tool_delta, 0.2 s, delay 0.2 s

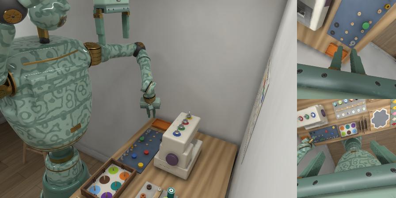R -101 135 669, 5 100 -3, -50 0 -87, 110. L 47 654 1037, 14 97 18, -98 11 17, 19. Base. Camera 847, 2 46 89, 100 -4 0

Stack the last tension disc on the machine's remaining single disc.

R500500500 L468531576507495532500 B500500500
